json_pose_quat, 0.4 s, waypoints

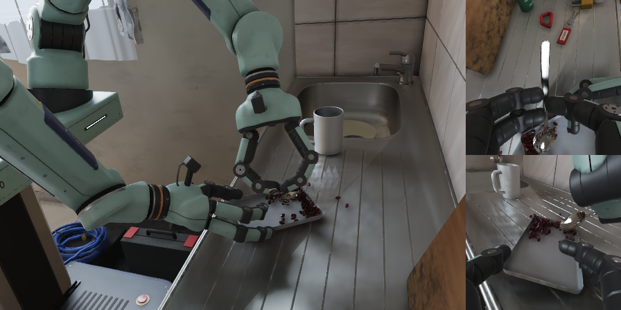R 660 -37 31, 63 64 -44, 72 -69 3, 86, tips 0 -59 176, 15 31 176, -15 67 177. L 740 -80 104, 25 -51 -82, -96 -22 -16, 0, tips 0 14 159, 15 -8 161, -15 -7 160. Camera 865 -605 469, -32 82 -47, 94 31 -11
{"right": {"position": [0.660, -0.037, 0.031], "rotation": [0.197, -0.777, -0.339, -0.492], "gripper": 0.086, "thumb": [0.000, -0.059, 0.176], "index": [0.015, 0.031, 0.176], "middle": [-0.015, 0.067, 0.177]}, "left": {"position": [0.740, -0.080, 0.104], "rotation": [0.117, 0.731, -0.615, 0.273], "gripper": 0.000, "thumb": [0.000, 0.014, 0.159], "index": [0.015, -0.008, 0.161], "middle": [-0.015, -0.007, 0.160]}}

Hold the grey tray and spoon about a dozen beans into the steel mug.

{"right": {"position": [0.660, -0.036, 0.031], "rotation": [0.193, -0.777, -0.341, -0.493], "gripper": 0.070, "thumb": [0.000, -0.037, 0.174], "index": [0.015, 0.032, 0.176], "middle": [-0.015, 0.029, 0.175]}, "left": {"rotation": [0.117, 0.729, -0.619, 0.268], "thumb": [0.000, 0.010, 0.156], "index": [0.015, -0.006, 0.160], "middle": [-0.015, -0.004, 0.158]}}
